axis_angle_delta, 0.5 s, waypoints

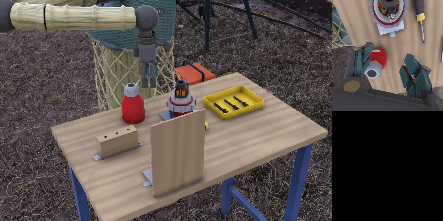R 574 -279 194, 0 2 -100, 82 -57 -1, 72. Base. Camera 1724 -943 913, -71 45 -54, 55 84 -2

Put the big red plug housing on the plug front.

position: -5.4 -3.6 -0.4; rotation: 0.00 -0.01 1.00 49.5
base: 0.0 0.0 0.0
